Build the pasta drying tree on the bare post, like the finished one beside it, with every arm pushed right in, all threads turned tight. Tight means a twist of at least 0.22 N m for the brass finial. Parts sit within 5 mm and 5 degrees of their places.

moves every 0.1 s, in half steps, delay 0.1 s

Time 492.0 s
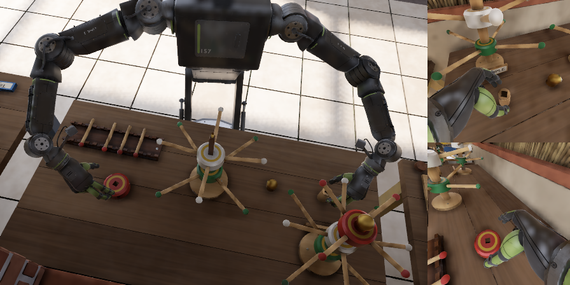C559 R422746358544586527552500415096t515488623i524606624m506606625r490540566l479539559e388679434 L616751353449585512523500597056t515489625i524418626m506418625r490460566l479461560e640698444

L490528502i500505500m500505500
L496514502t500496500i500506500m500505500
L497506503t500496500m500505500
Lt500496500i500506500m500505500
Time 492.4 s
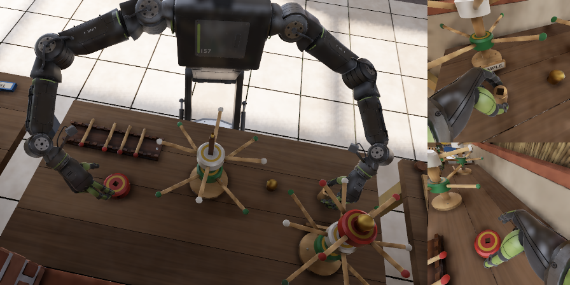C559 R422746358544586527552500415096t515488623i524606624m506606625r490540566l479539559e388679434 L614757354449585512522500597042t515482625i524425626m506425625r490460566l479461560e639701444

Lt500495500i500506500m500505500
Lt500495500i500506500m500505500
Lt500495500i500506500m500505500
Lt500499500i500506500m500505500
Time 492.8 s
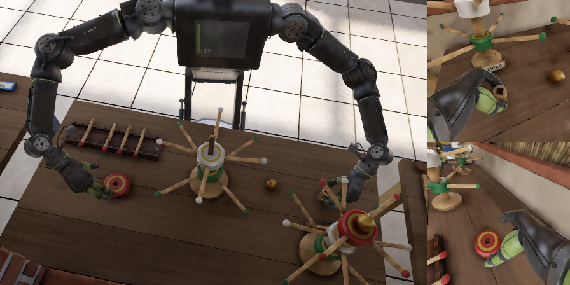C559 R422746358544586527552500415096t515488623i524606624m506606625r490540566l479539559e388679434 L614757354450586511522500597031t515478625i524432626m506430625r490460566l479461560e639701444

Lt500495499i500503499m500502499
Lt501486497i499505498m500504498r500500497l500500498
Lt502478494i499507497m500507497
L500494500t502478494i499509497m500509497r500500497l500500497
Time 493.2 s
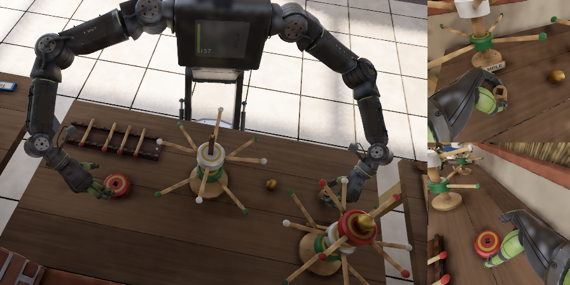C559 R422746358544586527552500415096t515488623i524606624m506606625r490540566l479539559e388679434 L614757354450586511522500597028t515476625i524434625m506432625r490460565l479461558e639701444

L501484502500502500500i499511497m500510497r500500497
L496466506502504499500r500500497l501499498
L487454515502506499500r500500497l501499498
L468454536506518499500r500500497l500499498
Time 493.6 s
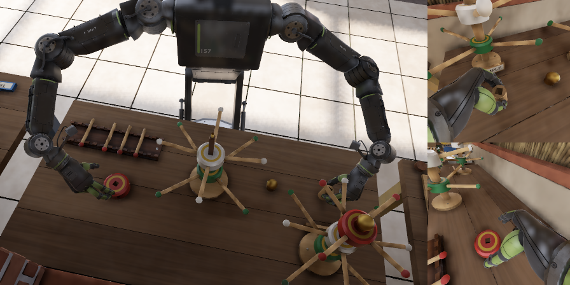C559 R422746358544586527552500415096t515488623i524606624m506606625r490540566l479539559e388679434 L613751354450586513524499597027t515475624i525434625m507432625r490460561l479460556e640699444

L450460558512528501500
L433460570514536502500r500499497l500500498
L421454573514540502500
L417444564514540502500l500499498
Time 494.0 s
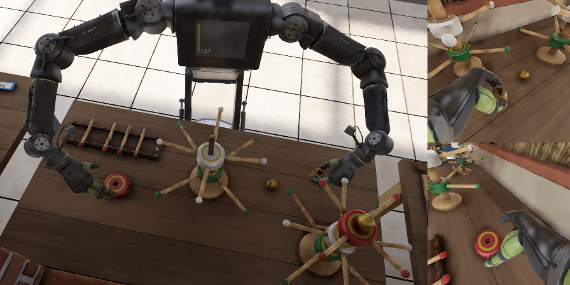C559 R422746358544586527552500415096t515488623i524606624m506606625r490540566l479539559e388679434 L601742368455584531545492589027t515475624i525434625m507432625r491459558l479460553e644692447

L417430553515538504500r499499499l500499498
L417420535513534505500
L416412523510532507500
L417408507508528507500r500499499
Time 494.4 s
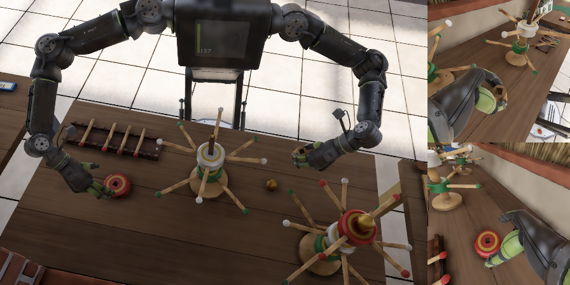C559 R422746358544586527552500415096t515488623i524606624m506606625r490540566l479539559e388679434 L583726379465579550568485572027t515475624i525434625m507432625r490458557l478459551e643690443

L416406494506524508500
L416408484502522505500
L414410475500522504500
L413414467498520505500
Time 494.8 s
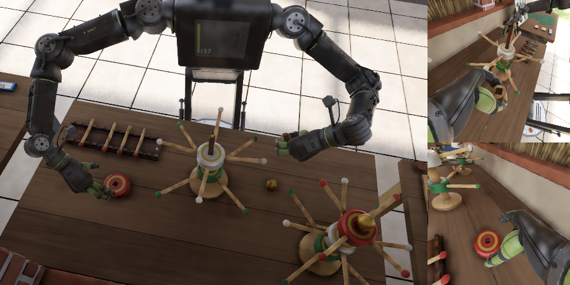C559 R422746358544586527552500415096t515488623i524606624m506606625r490540566l479539559e388679434 L565706378472576558581486557027t515475624i525434625m507432625r490458556l478459551e635695426

L412420461495518504500
L408426458493518503500
L408430456491518504500
L404436454488516503500
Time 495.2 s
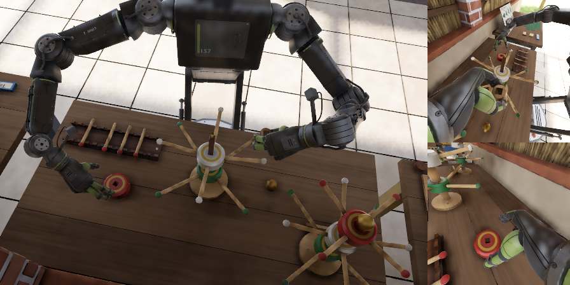C559 R422746358544586527552500415096t515488623i524606624m506606625r490540566l479539559e388679434 L545689370478578559589490545027t515475624i525434625m507432625r490458556l478459551e619692403

L402442450486516504500
L406450453485516505500t503480494i498510497m499511496r500499500
L408456458484516503500e415444453
L425468475486512502500
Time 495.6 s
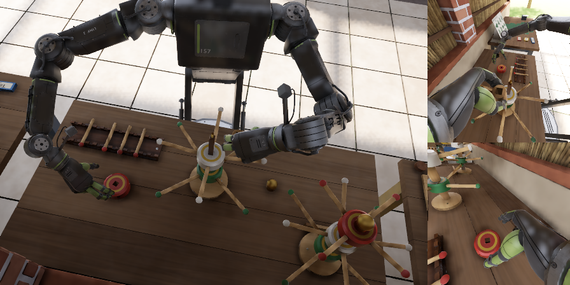C559 R422746357544586527552500415096t515488623i524606624m506606625r490540566l479539559e388679434 L524677359484583554594497533027t516475624i524434625m506432625r490457556l478459551e597682387

L448480491490508502500
L474490501495504502500
L492498506
hold
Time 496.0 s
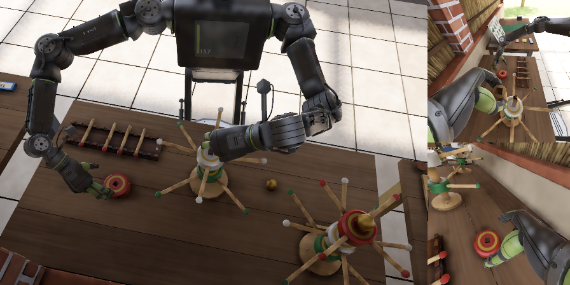C559 R422746358544586527552500415096t515488623i524606624m506606625r490540566l479539559e388679434 L513673356486586550596499528027t516475624i524434625m506432625r490457556l478459551e586675382

L502500504
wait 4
L503500503
L505500502
hold
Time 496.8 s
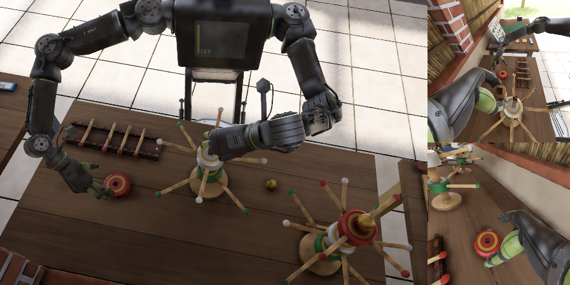C559 R422746358544586527552500415096t515488623i524606624m506606625r490540566l479539559e388679434 L513673357486586550596500528027t516475624i524434625m506432625r490457556l478459551e586675382

L503498503
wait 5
Lt501480495
hold
hold
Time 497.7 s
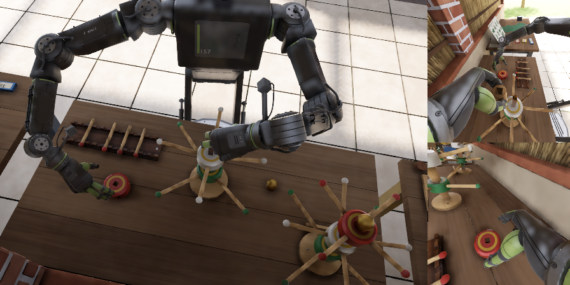C559 R422746358544586527552500415096t515488623i524606624m506606625r490540566l479539559e388679434 L514673357486586550596500528027t516475624i524434625m506432625r490457556l478459551e587675382

hold
hold
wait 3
L501500511498500501500
L497502521496498502500
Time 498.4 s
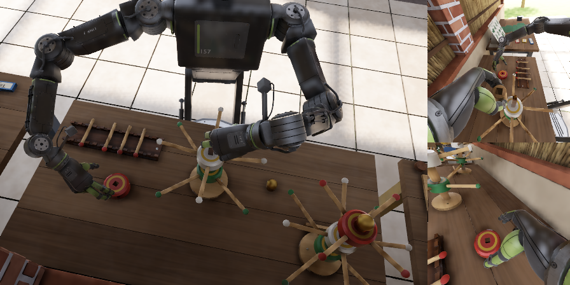C559 R422746358544586527552500415096t515488623i524606624m506606625r490540566l479539559e388679434 L514673357486586549596500528027t516475624i524434625m506432625r490457556l478459551e587675382

L491504537494496501500
L487504550493496499500
L487506548493498499500
L489510538496498500500
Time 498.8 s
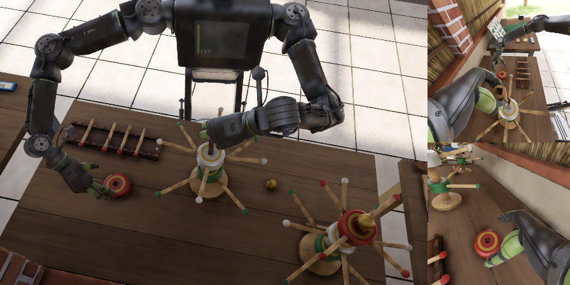C559 R422746358544586527552500415096t515488623i524606624m506606625r490540566l479539559e388679434 L511673365485588545595501530027t516475624i524434625m506432625r490457556l478459551e589678383

L495520522
L501528511
L502532504
L502534504
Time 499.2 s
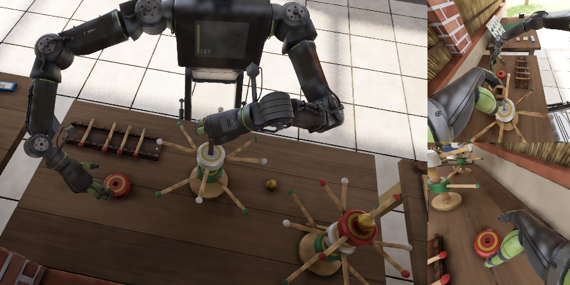C559 R422746358544586527552500415096t515488623i524606624m506606625r490540566l479539559e388679434 L510678369484589544595501531027t516475624i524434625m506432625r490457556l478459551e591682385

L502542504
L501552502
L503568501
L503580503
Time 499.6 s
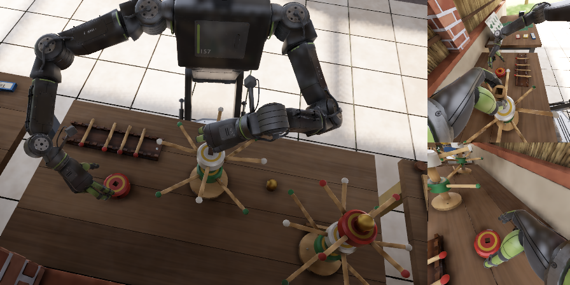C559 R422746358544586527552500415096t515488623i524606624m506606625r490540566l479539559e388679434 L510689369484589544595501531027t516475624i524435625m506432625r490457556l478459551e593688387

L502572504
L502556504
L502534504
L501516502
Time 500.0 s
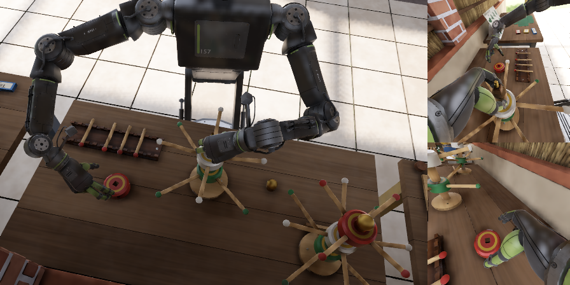C559 R422746358544586527552500415096t515488623i524606624m506606625r490540566l479539559e388679434 L510703369484588544595501532027t516475624i524435625m506432625r490457556l478459551e595697391

L501506502
hold
hold
hold
hold
Lt500479494m500510496
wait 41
Lt500480495i498509498
R503506503 L503502501t500490498i499504499m500505498
R509518505500498500500 L503500501t500501500i500499500m500499500
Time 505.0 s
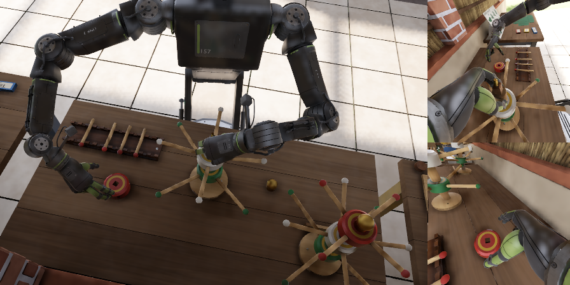C559 R422746358544586527552500415096t515488623i524606624m506606625r490540566l479539559e388679434 L510704369484589544595501532027t516476624i524435625m506432625r490457556l478459551e595698392

R515536509 Lt500502500i500498500m500498500
R519552509 Lt500504500i500496500m500496500
R522560510 Lt500509500i500489500m500490500r500501502l500501501
R520556511 L503500501t499509500i500489500r500502504l500501503
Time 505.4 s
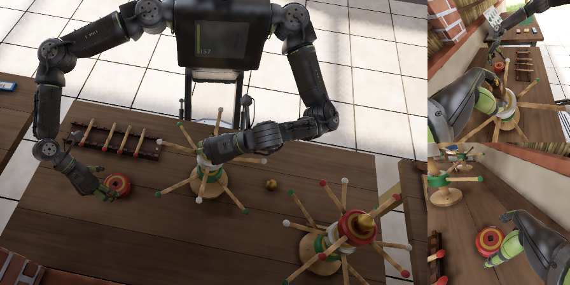C559 R425755359543586528553500415096t515488623i524606624m506606625r490540566l479539559e389683433 L510704369484589544595501531034t516479625i524431625m506429625r490457556l478459551e595698392

R515542509 Lt499505500i500493500m500495500r500502507l501503504
R510526507t500510502i500492502m500495500 L504496498l501501505
R504514505i500491502 L506488489t500499500
Rt500509501i500492501m500495500 L511480480r500500502l500500502
